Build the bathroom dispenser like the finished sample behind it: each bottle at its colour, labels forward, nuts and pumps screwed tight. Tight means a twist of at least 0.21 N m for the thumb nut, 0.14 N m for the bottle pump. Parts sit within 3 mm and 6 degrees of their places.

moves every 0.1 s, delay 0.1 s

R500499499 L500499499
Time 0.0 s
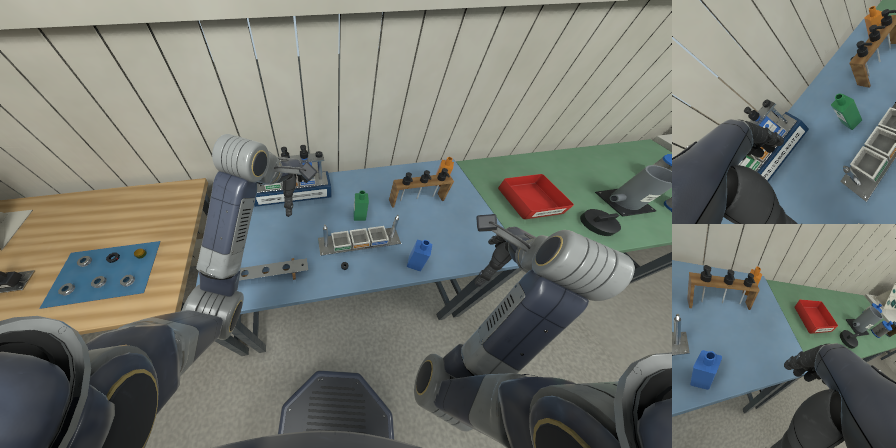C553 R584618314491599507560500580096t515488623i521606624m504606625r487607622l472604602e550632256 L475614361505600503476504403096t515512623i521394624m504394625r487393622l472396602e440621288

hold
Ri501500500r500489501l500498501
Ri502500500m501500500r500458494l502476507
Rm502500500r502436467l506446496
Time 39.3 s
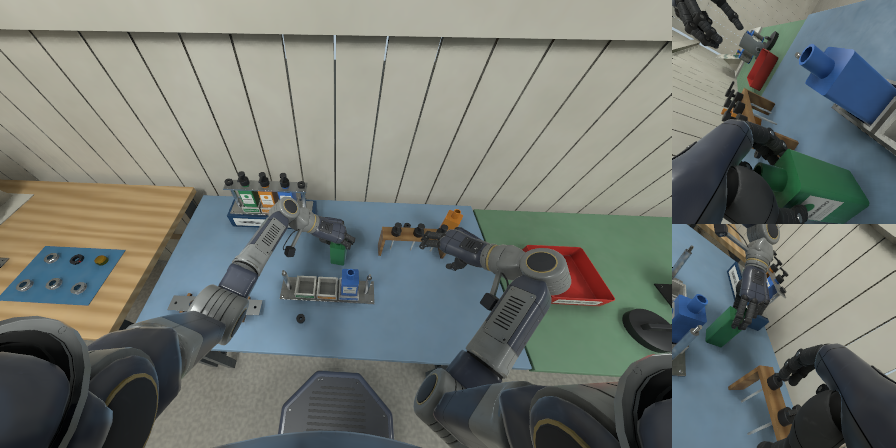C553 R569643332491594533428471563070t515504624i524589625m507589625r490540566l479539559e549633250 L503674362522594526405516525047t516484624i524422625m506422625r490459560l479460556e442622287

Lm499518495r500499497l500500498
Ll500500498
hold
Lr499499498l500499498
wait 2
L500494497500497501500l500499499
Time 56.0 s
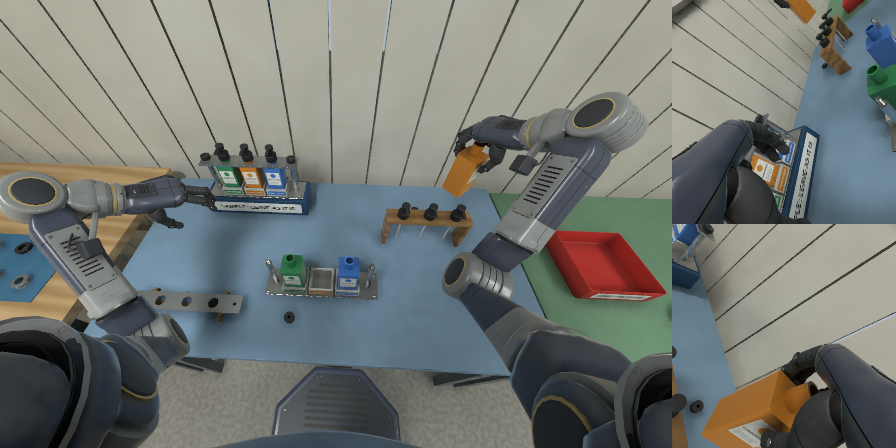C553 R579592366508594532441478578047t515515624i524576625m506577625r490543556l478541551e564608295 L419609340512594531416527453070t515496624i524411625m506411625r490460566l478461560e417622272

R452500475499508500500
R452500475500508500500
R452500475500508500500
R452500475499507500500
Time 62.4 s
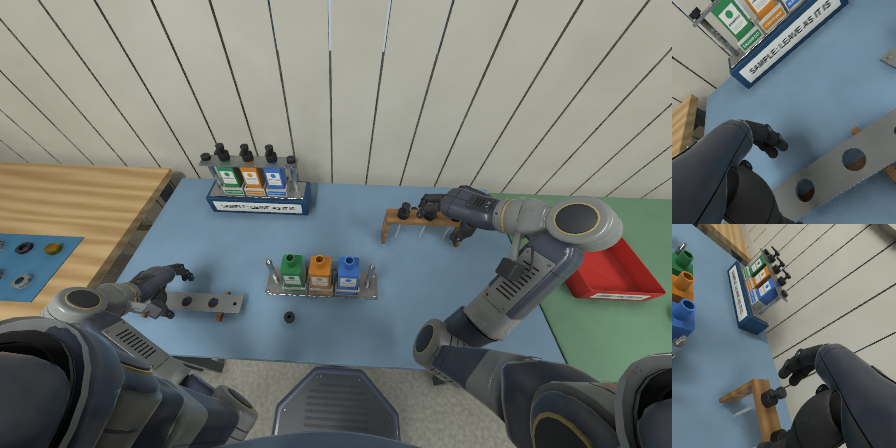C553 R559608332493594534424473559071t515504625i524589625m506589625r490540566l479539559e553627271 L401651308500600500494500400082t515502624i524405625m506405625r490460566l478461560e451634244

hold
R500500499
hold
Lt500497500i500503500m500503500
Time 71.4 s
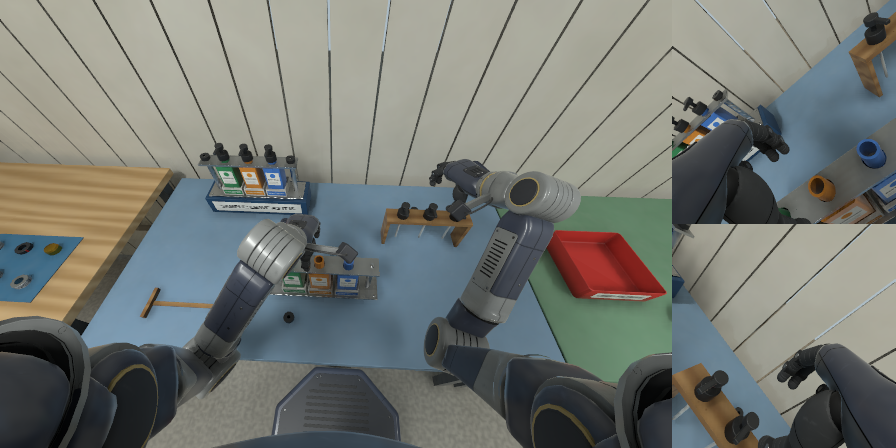C553 R567608356503594533473469591060t515509624i524584625m506584625r490540566l478539559e556627272 L484619324500600509487509401071t515496624i524410626m506410626r490459564l478461558e439630268

R503508538503517505500 L461483506514512499500r500500502
R504509537502517505500 L459485508512514501500l501500501
R504512537501517505500 L459488509508515503500l500500501
R504515537499517505500 L461490509505516506500
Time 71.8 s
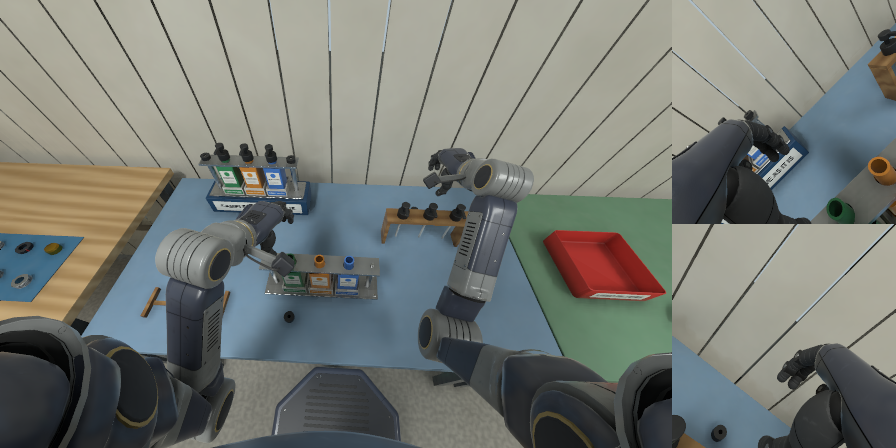C553 R569612374504594534500466594060t515509624i524584625m506584625r490540566l478539559e553625276 L467612328505596526469526409070t515496624i524411626m506410626r490459566l479460559e441633252

R502521532496517503500 L463492509503516508500
R501527526493516502500 L465493508502516508500
R501532519490513500500 L466493507501516508500
R501536512487511499500 L465493507501517508500
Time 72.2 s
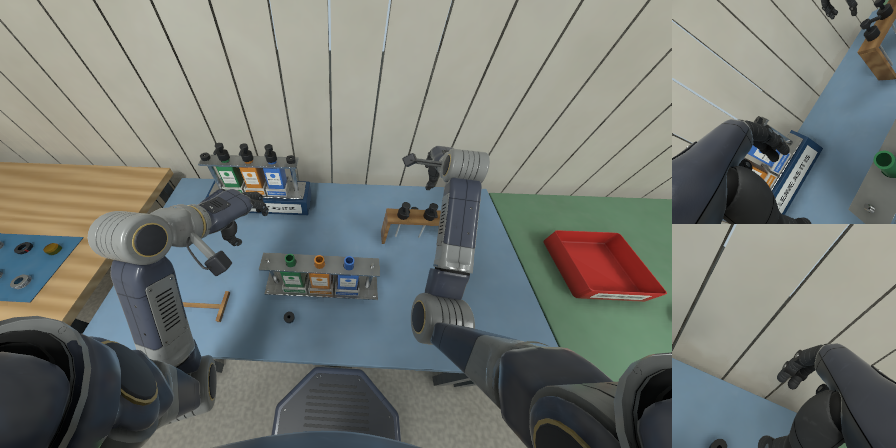C553 R570622386507597525525474593060t515509624i524584625m506584625r490540566l478539559e550620283 L450609332501595530445526421070t515496624i524411626m506410626r490459566l478461560e433631257

R501539506485510499500 L463495508501517507500
R500539503484508498500 L460497509501517504500e470486510
R499538502484507498500 L457501509501517501500e471486507
R499536501485507498500 L456503509501516498500
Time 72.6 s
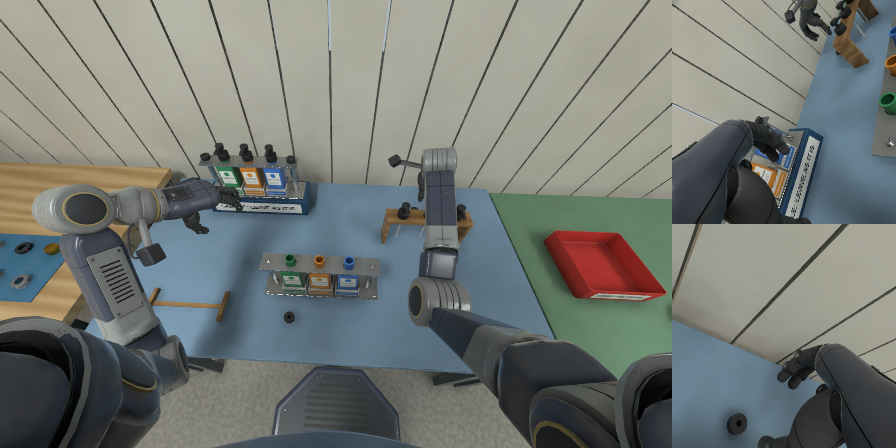C553 R570640389511599500537496593060t515509624i524584625m506584625r490540566l478539559e549615289 L433607337501595532424521438070t515496624i524411626m506410626r490459566l478461560e420626263

R500530500488505498500 L464504508502513496500
R501522500491504499500 L475504506501509496500
R502512499 L488502502500505497500
R501503499499501500500
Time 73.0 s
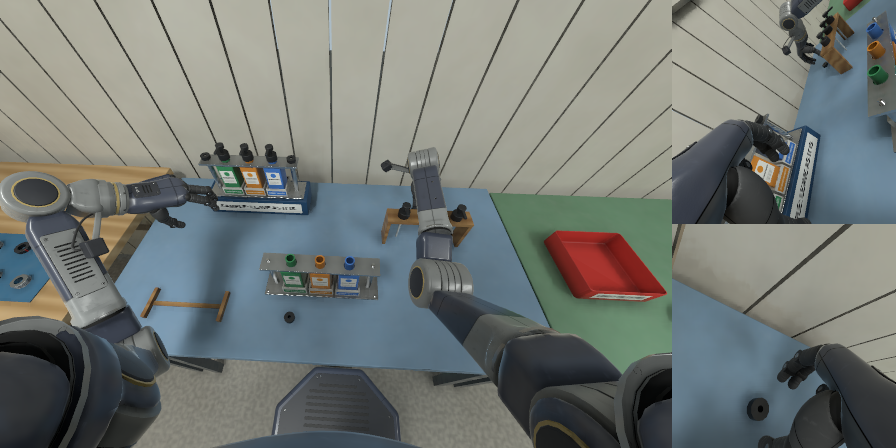C553 R570652388512598482544511589060t515509624i524584625m506584625r490540566l478539559e549609295 L419609340512594532416527453070t515496624i524411626m506410626r490459566l478461560e412621266

L501499498
hold
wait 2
L502500499
L502500499
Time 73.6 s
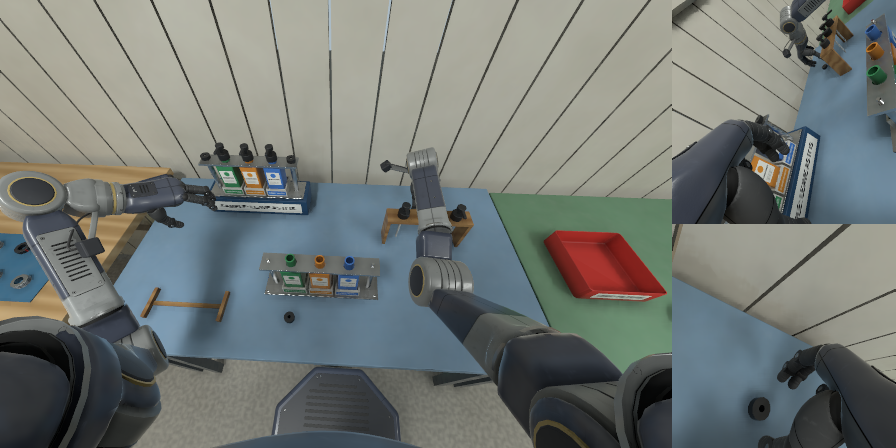C553 R570652389512598482545511589060t515509624i524584625m506584625r490540566l478539559e549608296 L419609340513594532416527454070t515496624i524411626m506410626r490459566l478461560e411620266

hold
hold
R501506498t500509500i500492500m500492500 L501499499
R501512498500499500500t500513500i500488500m500488500
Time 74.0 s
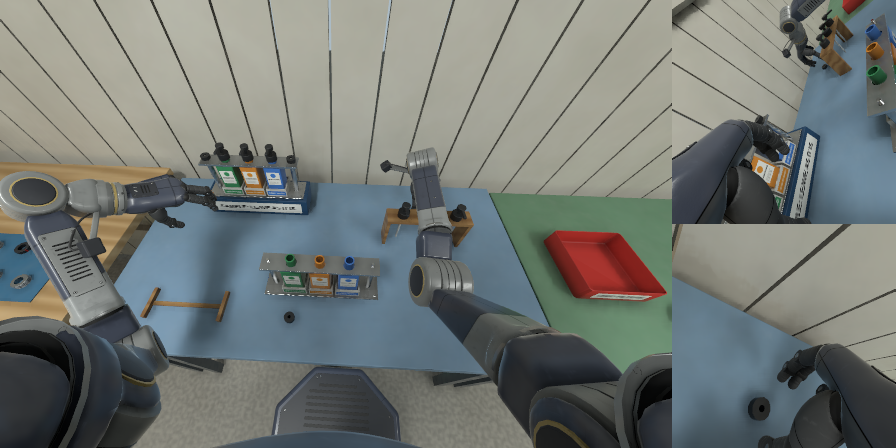C553 R570653388512598482545511589057t515511624i524583625m506583625r490540566l478539559e549609296 L419609340513594532416527453070t515496624i524411626m506410626r490459566l478461560e411621266

R501514498t500512500i500488500m500488500
R501514499t500511500i500488500m500488500
R501514499t500510500i500488500m500488500
R501512499t500510500i500492500m500489500
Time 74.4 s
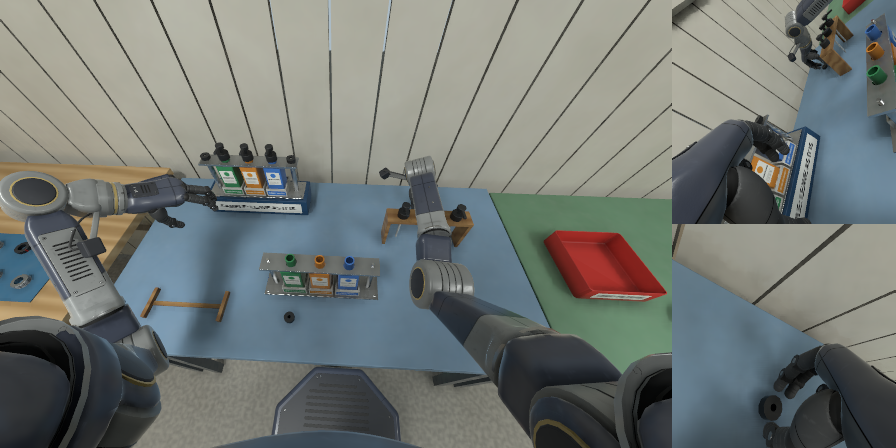C553 R570659388512598482544511589030t515524625i524568626m506569625r490540566l478539559e549609295 L419609340513594532416527453070t515496624i524411626m506410626r490459566l478461560e411621266

R501507499t500504500i500494500m500495500
Rt501506498i500498499m500499499
R501502498t502519493i499493497m500494496r500500497l501500498
Rt503530488i498487495m500488494
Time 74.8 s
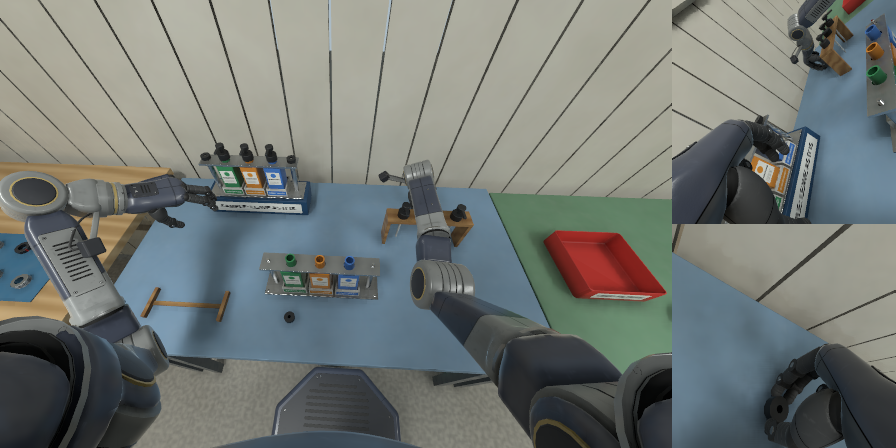C553 R570661389513598482544511589020t515528624i524563625m506564625r490540566l478539559e550609295 L419609340513594532416527453070t515496624i524411626m506410626r490459566l478461560e411621266

Rt503531488i497485495m499486494r500500497l501501497
Rt503530488m499485494r500500497
Rr500500497l501500498
Rr500500497l500500498
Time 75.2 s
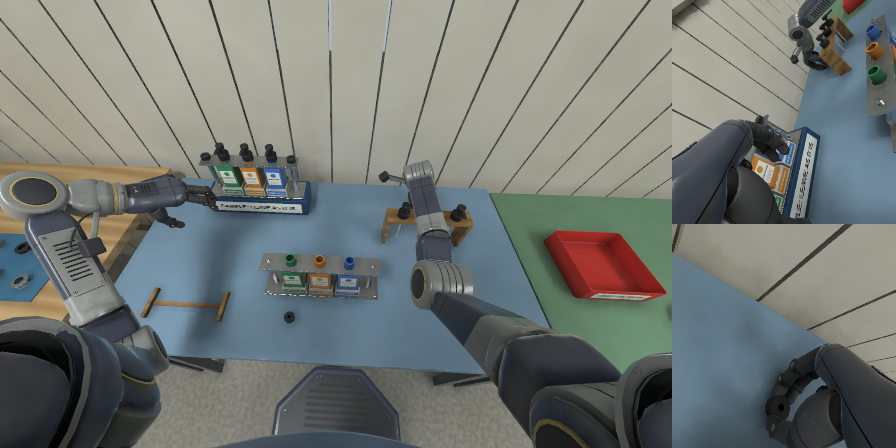C553 R570661389513598482544510589018t515530624i523562625m505563625r490540562l479540556e550609295 L419609340513594532416527453070t515496624i524411626m506410626r490459566l478461560e411621266

Rr500500497l500500498
hold
R501499498i498485494m500485493r500501497l500501498
R501486498
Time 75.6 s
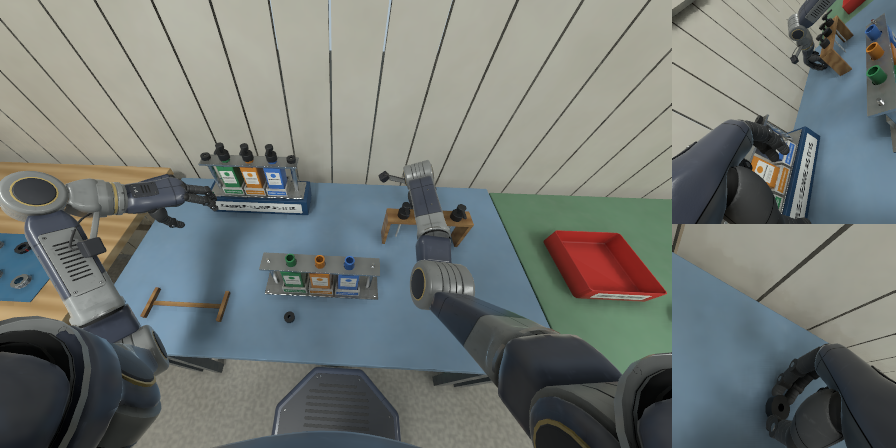C553 R570661389513598482544510589018t515530624i523562625m505564625r490540559l479540554e550610295 L419609340513594532416527453070t515496624i524411626m506410626r490459566l478461560e411621266

R501470498
R501456499500499500500r499501499l500501498
R500448499500498500500
R500445498500498500500
